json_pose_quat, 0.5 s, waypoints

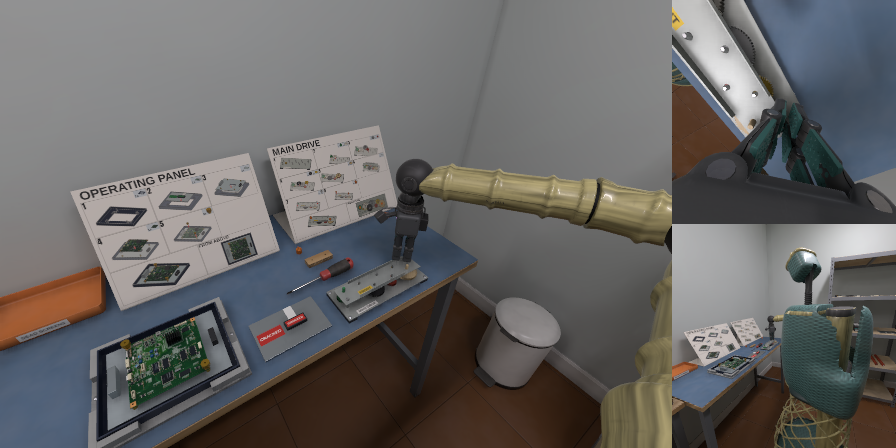R 668 -414 55, 0 0 -100, 84 -55 0, 7. Base. Head -20 35. Camera 133 -31 605, 77 -27 -58, -33 -94 0
{"arm": {"position": [0.668, -0.414, 0.055], "rotation": [0.002, -0.880, -0.475, 0.001], "gripper": 0.007}, "base": [0.000, 0.000, 0.000], "head": [-0.341, 0.619]}

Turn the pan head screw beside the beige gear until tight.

{"arm": {"position": [0.675, -0.427, 0.054], "rotation": [-0.001, -1.000, 0.027, 0.003], "gripper": 0.000}}
